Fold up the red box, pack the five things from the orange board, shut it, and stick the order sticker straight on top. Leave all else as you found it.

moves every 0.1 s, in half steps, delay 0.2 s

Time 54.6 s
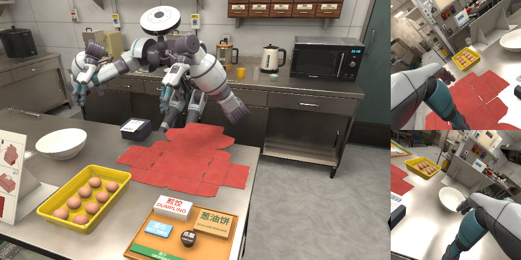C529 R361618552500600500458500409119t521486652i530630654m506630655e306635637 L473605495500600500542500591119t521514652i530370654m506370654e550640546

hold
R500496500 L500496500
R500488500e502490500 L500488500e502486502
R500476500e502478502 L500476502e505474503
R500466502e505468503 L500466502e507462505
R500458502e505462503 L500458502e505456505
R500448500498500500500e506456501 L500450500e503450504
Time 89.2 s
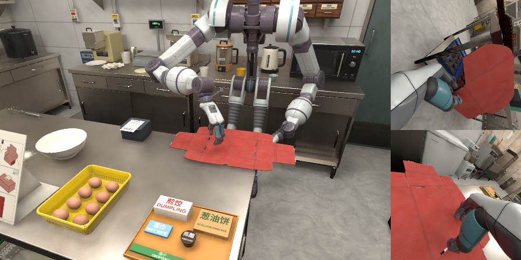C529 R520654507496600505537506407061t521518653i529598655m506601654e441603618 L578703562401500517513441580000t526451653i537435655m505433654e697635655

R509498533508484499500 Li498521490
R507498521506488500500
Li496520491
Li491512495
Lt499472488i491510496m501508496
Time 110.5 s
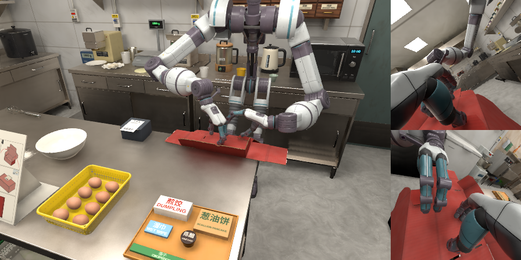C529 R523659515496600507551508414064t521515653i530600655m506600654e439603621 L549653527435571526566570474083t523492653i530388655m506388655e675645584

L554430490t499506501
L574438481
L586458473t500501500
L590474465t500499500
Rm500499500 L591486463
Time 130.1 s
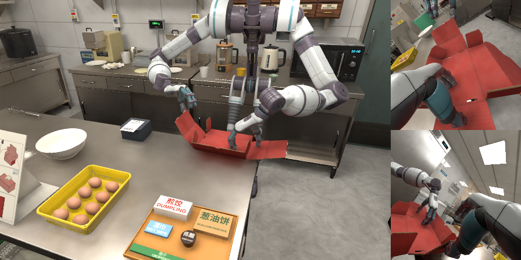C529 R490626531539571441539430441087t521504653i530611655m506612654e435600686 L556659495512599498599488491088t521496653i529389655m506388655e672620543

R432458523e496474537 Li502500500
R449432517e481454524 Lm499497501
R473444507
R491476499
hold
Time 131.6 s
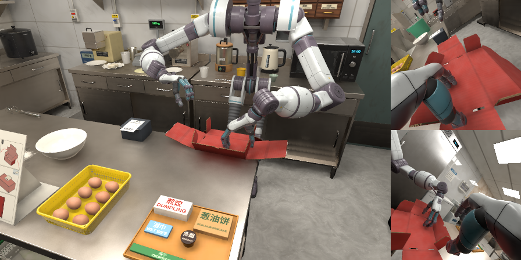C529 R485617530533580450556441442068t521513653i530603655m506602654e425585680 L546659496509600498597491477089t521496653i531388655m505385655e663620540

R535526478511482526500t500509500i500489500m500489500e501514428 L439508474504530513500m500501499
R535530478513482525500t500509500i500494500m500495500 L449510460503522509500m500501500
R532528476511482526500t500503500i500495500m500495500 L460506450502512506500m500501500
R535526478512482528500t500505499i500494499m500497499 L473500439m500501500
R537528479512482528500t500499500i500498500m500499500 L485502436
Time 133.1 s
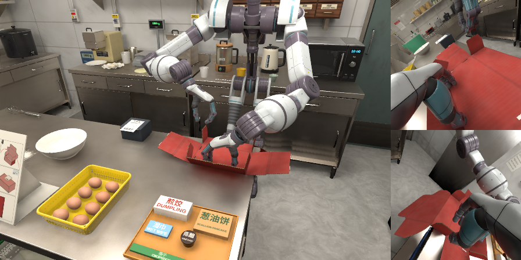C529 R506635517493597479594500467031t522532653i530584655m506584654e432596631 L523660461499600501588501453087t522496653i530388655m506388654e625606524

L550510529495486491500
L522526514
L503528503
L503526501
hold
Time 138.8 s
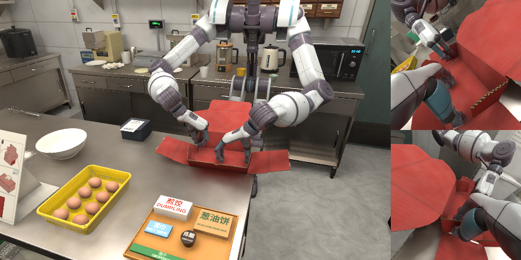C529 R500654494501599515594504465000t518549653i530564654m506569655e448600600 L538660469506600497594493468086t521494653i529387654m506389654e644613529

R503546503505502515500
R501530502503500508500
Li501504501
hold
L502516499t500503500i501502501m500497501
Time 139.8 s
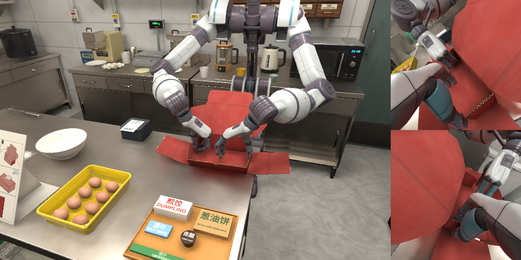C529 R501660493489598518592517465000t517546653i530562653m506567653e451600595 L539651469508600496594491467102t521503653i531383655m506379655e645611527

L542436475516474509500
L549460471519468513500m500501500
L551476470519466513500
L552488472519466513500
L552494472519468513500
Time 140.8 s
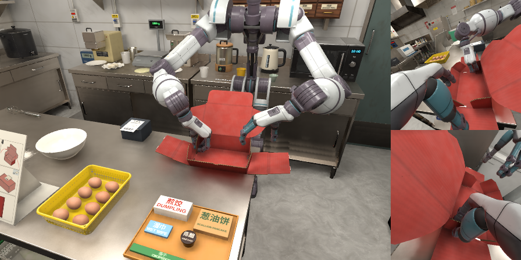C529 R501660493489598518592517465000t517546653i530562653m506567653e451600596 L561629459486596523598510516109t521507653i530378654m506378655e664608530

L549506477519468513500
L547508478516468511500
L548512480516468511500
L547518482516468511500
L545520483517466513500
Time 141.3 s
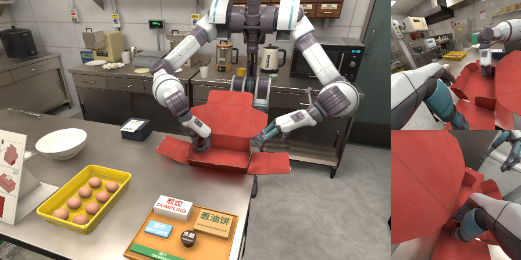C529 R501660493489598518592517465000t517546653i530562653m506567653e451600596 L573629454468590530588516546109t521507653i530378654m506378655e674612537

L545524483517466513500
L545526485519468513500
L542528486516468511500
L542530486516466511500e535516541
L542532488516466511500
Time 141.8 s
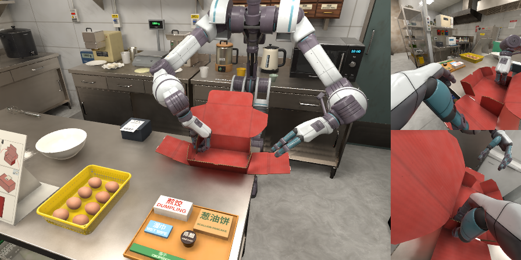C529 R501660493489598518592517465000t517546653i530562653m506567653e451600596 L584633451449580532569515571109t521507653i530378654m506378655e683617547

L542532488516468511500
L540532488517468513500
L539530489516470511500
L525520492511480507500
hold
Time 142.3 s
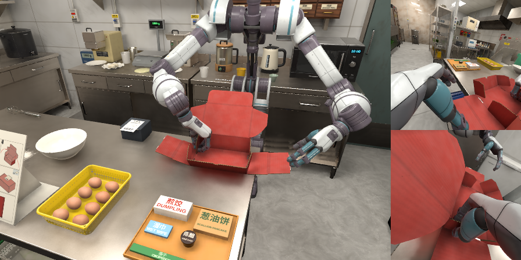C529 R501660493489598518592517465000t517546653i530562653m506567653e451600596 L594640447432569526543509590109t521507653i530378654m506378655e691622557

hold
hold
hold
hold
L503544497
L506584494
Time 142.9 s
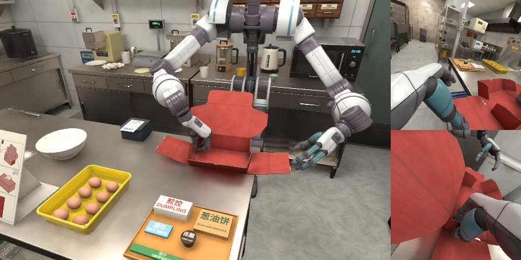C529 R501660493489598518592517465000t517546653i530562653m506567653e451600595 L596641447430567524538507592109t521507653i530378654m506378655e692623560

L505596496
L501570496500498500500
R499524504 L488544502
L469526508500496500500
L453512510
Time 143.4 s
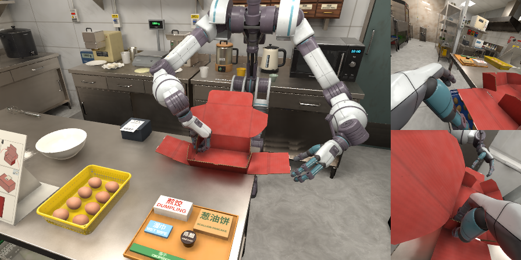C529 R501660493489598518592517465000t517546653i530562653m506567653e451600595 L598656446429567524538507592109t521507653i530378654m506378655e688627563

L443500513502496499500
L442472511509500495500
L444448504516508492500
L441438488519516487500
L434450480520524483500t501499500
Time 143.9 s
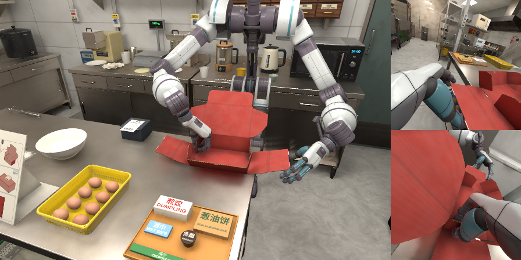C529 R501660493489598518592517465000t517546653i530562653m506567653e451600595 L588659449429567523535506593109t521507653i530378654m506378655e685629563

L431458471520528478500
L431462471519528477500
L430472473522524478500
L429484478526522476500
L428494482528520478500
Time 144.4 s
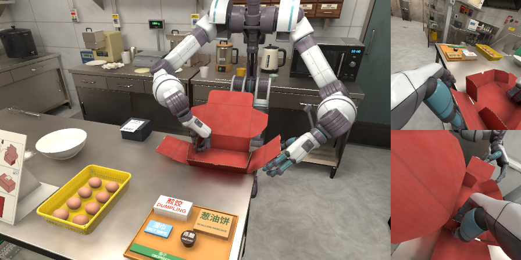C529 R501660493489598518592517465000t517546653i530562653m506567653e451600595 L573645447445570546551485585108t521506653i530378654m506378655e671617540

L426496487525518479500
L430502511517516482500
L440504535508510485500t502499500
L465512565499496490500
L490518584494484494500e577558552
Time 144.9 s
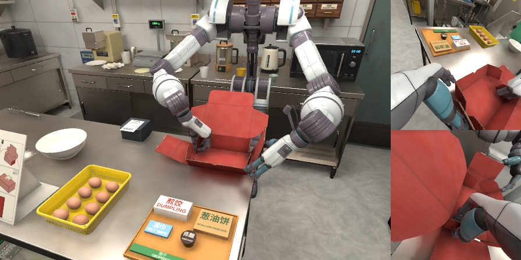C529 R501660493489598519592517465000t518546653i530562653m506566653e451600596 L555641445469565570560457567109t521506653i528377654m506378655e645603522

L503524571499486496500i499504501
L501512534502494499500i499504502
hold
L496504499i500503501
hold
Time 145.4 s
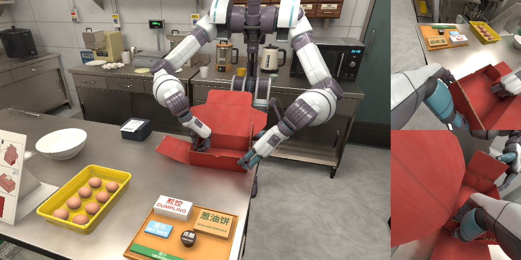C529 R501661494488598518592517465000t518545653i530561653m506566653e451600596 L551642458467568565553456573109t522506653i530377654m506377654e655611529

Li501503500
hold
hold
R500520500 L489504510494490494500t500501500
R500522500 L478506522485478486500
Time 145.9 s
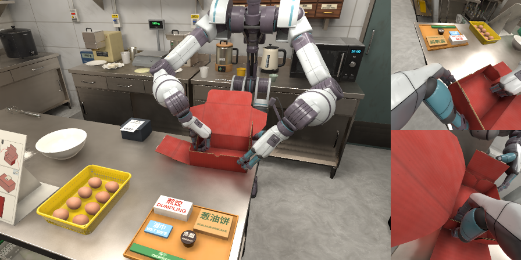C529 R501661494489598518592517465000t519545653i530561653m506566653e451600596 L551642458467568566553456572108t522506653i530378655m506378654e655610529

L472508529477478482500
L473510526473482482500t501499500
L472514522471488482500
L475518519470490481500i500499500
L478518516468492479500t504499501
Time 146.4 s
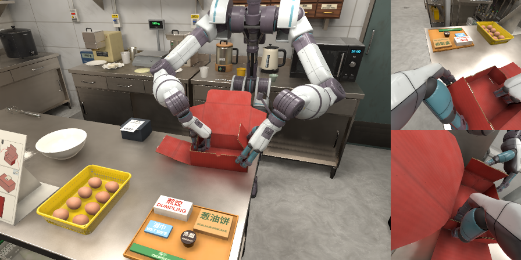C529 R501661494489598518592517466000t518545653i530561653m506566653e452600596 L547643462467580551538462584108t519507653i530380655m506378654e659613532

L481518513468494479500i500499500
L484520510468496479500t505498501i500499500
L486522509468496479500t504497501
L489524506466498480500t503495502
L492524501465500478500t500494502e496502499
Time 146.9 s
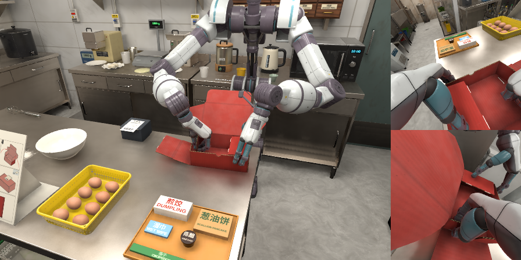C529 R501661494489598518592517466000t518545653i530561653m506566653e452600596 L543646464480594526528480594112t522510652i530378655m506378655e659613532

L495522497465502478500t499494501
L497520497467502477500t497496501
L498522494469504477500t496495501i500503501m500502500
L501520491469508477500t496493501i500506501m500503500
L507520489474512479500
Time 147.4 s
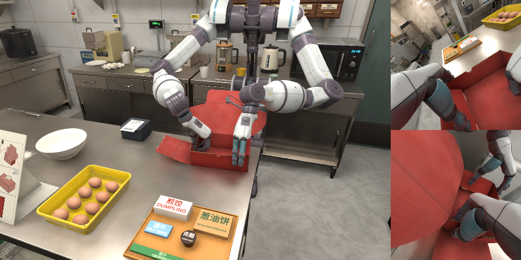C529 R501661494489598518592517465000t519545653i530561653m506566653e452600596 L542650464499600499525501597109t526506654i530377655m506378655e657614532

L514516491481516481500
L520512491489522485500m500501500
L525508492490524489500t497499500i500501500
L521500495484516503500t497501499i500499500e551490508
L513494502478508516500t496504499i500497500m500498500
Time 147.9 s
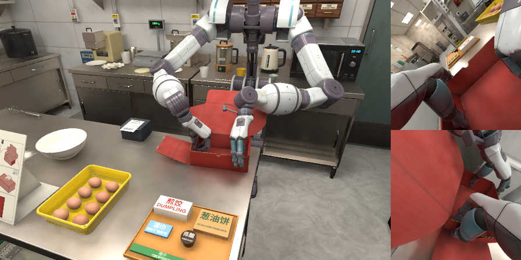C529 R501661494489598518592517465000t519545653i530561653m506566652e452600596 L544652462514597479537515592099t525501655i530382655m506381654e658613532

L513492506471504520500t494506498i500496499m500496500
L511492509468500517500t493506499i500497499
L512494511465496514500t492506498
L510496511466494512500t493502499i500501500m500502500
L508500510473496507500t494500500m500501500
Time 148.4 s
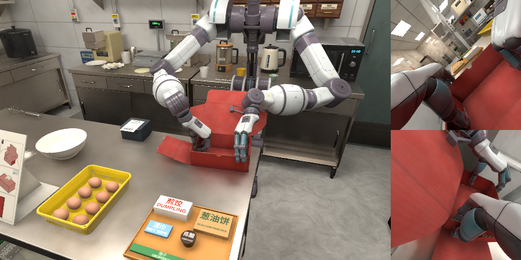C529 R501661494489598518592517465000t519545653i530561653m506566652e452600596 L547649462503591459540536584105t527504654i530378655m506378655e669615537

L506504506482498504500t495494501i499506501m500503500
L505504503487498500500t496485501i499511501m500505500e507506508
L505506503489498499500t496483501i499511501m500506500
L505504503489498499500t496477500i500514501m500508500
L506504504490498501500t497481499i500512500m500509500
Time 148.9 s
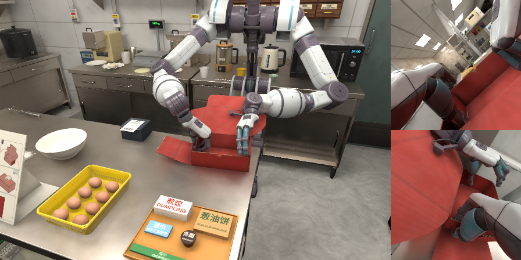C529 R501661494489598518592517465000t519545653i530561653m506566652e452600596 L548648465499582442533555577097t526500655i530384655m506380654e671621544

L503504503488496502500t497485498i500510500m500508500
L503504503488496502500t497492498i500507499m500508500
L503504503489496499500t495520498i501491499m500499500
L503504503489498499500t495517499i501498499m500506500
L502504506489498499500t494521498i500495499m500501500
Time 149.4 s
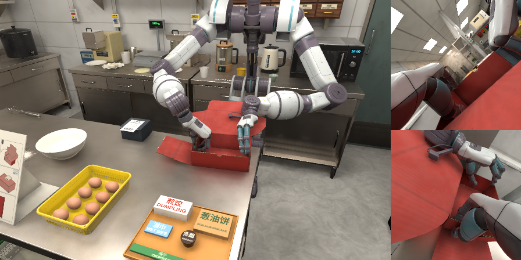C529 R501661494489598518592517465000t519545653i530561653m506566652e452600596 L549648466500576435529562573057t525474654i529401656m506393654e671623546

L504506505490496501500t494513498
L504506505490496501500t494511498i500498500
L503508503489496499500
L503508501t495504499
L504506499496500499500t495502500
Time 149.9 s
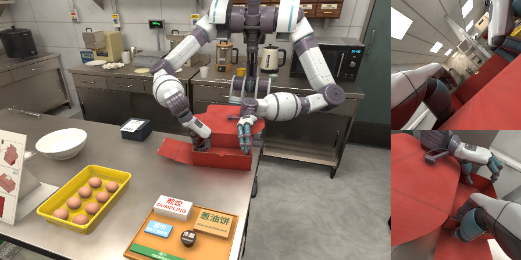C529 R501661493489598518592517465000t519546653i530561653m506566653e452600596 L550647467501571429526568568079t523494652i530395654m506395655e671626549

Lt495501500
Lt495499500
Lt497500500i500502500m500502500
L501508497t499495501
L504508499t499493501i500504500m500504500
L504510499t499493501
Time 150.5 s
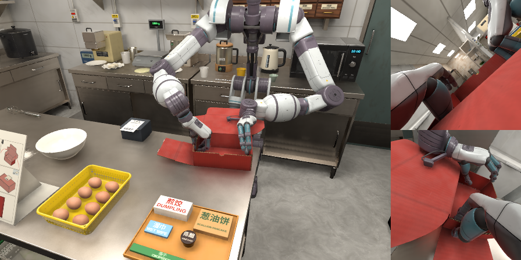C529 R501661493489598518592517465000t519546653i530562653m506566652e452600596 L550647468501569427524570567079t522494653i530396655m506396655e670627550

L502508499499500498500t499495500e503496497
L501508496503492497500t498496500e485502494
L502506493508484497500t498500500i500501500
L501510489513486496500t498496500i500504500m500502500
L499514492518494496500t498492499i500506499m500503499
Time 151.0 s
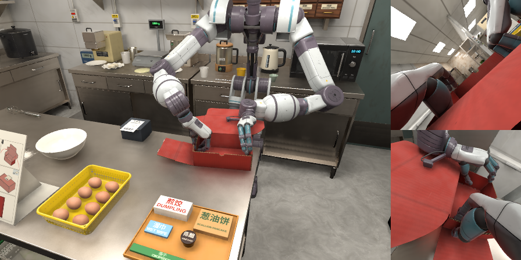C529 R501661493489598518592517465000t519545653i530562653m506566652e452600596 L551648468505570429522569569068t524487653i530399655m506399655e670627550

L502518493518498496500t499493500m500505500
L503528495518500496500t498497500i500502500m500504500
L503536495518500496500
L503542495518500498500t498503500i500498501
L504542492516500499500t498504500
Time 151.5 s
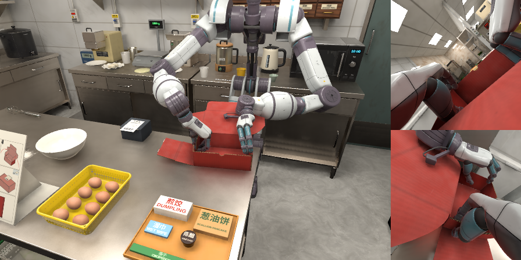C529 R501661494489598518592517465000t518546653i530562653m506566653e452600596 L551649468509577437521560577061t523480653i530404654m506395653e666628549

Lt499505500i500498500m501509502
hold
hold
L502536489t499498500i500502500m501513501
hold
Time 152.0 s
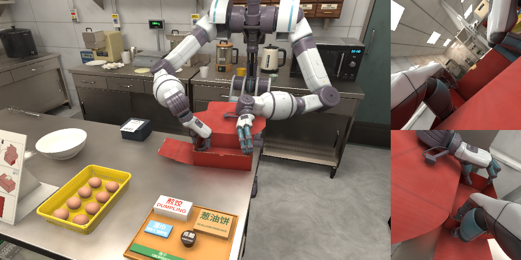C529 R501661494489598518592517465000t519546653i530562653m506566653e452600595 L551650469510578438521559578069t522485653i530402655m505389653e665628549

hold
L505538490
L506542492
hold
L505540490
hold
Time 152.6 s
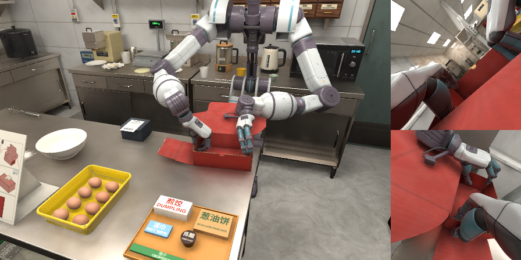C529 R501661494489598518592517465000t519546653i530563653m506566653e452600596 L551650469510578438521559578067t522482654i530404655m504386653e665628549

hold
L499528492523490501500i500499500e480500492
L494516494530480502500t500503500i500497500m502512501e456504488
L490506495537476502500t500505500i500493500m501512501
L490496495538480500500t500506500i500493500m501511501
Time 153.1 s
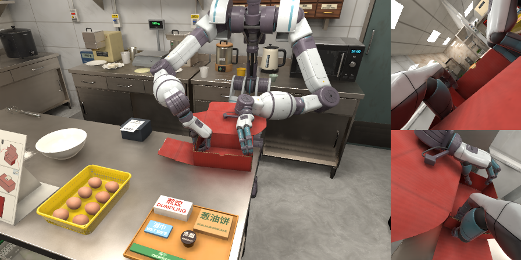C529 R501660494489598518592517465000t519546653i530563654m506566653e452601595 L551650470511580441518556581068t522482654i530404655m505385653e664628549

L492486494540484501500m499514501
L493478492543488502500m499517501
L496474493544496504500m499517500
R499522504 L498470494541502509500m500515500
L501468497539506510500m501511499e493482479
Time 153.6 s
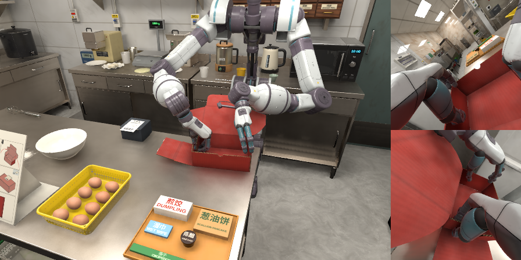C529 R501661493489598518592517465000t518546653i530562653m506566653e452600595 L549645470516592464507535593075t521488654i530396655m505389655e652628545

L505468496535510511500i500502500e499480479
L506478498522520507500t500496500i500505500e521482489
L508492504510532505500t500492500i500509500m500503500
L508498506503538503500t500490500i500510500m500504501
L508500506503540503500t500489500i500511500m500504501
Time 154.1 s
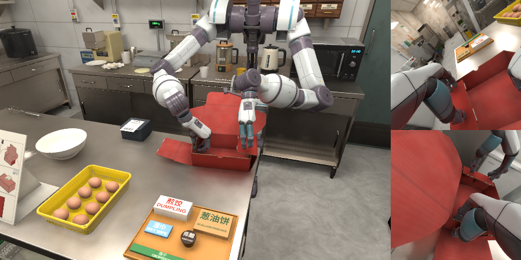C529 R501661493489598518592517465000t518546653i530562653m506566652e452600596 L549637471508599492516507598064t522486654i530399655m506405654e651624540

L508502506501538504500t500489500i500505500m500505500
L508502506502538506500t500497500i500505500m500505500
L509500508504540505500t500497500i500504500
L508500506504540505500i500503500m500501500
L510500503501540504500t500492498i500505499m500502499
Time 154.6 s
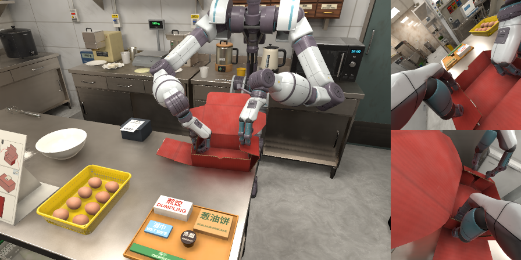C529 R501661493489598518592517465000t518546653i530562653m506566652e452600596 L551636473502600492548506587042t522474654i530411655m506412655e664621541

L508500504501540504500t501487497i500508498m500504498
L508500504503540503500t500499500i500499500m500501500
L508500506504538505500i500497501m500499501
L508500506504538505500i500494501
L510500503501540504500i500498500
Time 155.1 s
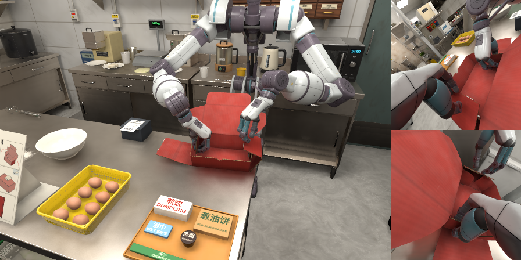C529 R501661493489598518592517465000t518546653i530562653m506566652e452600596 L553635475498600493573506568028t522464652i530418653m506415653e675615540

L508500504503540503500
L508502504503540503500
L506504504503540503500i500501500
L507508502503540501500
L505510503503538501500
